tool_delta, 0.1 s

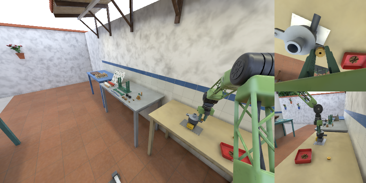R 598 611 651, 0 100 0, 98 0 -22, 28. Base. Camera 740, 0 43 90, 100 0 0

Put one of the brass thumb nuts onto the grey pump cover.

R500500503500500501512
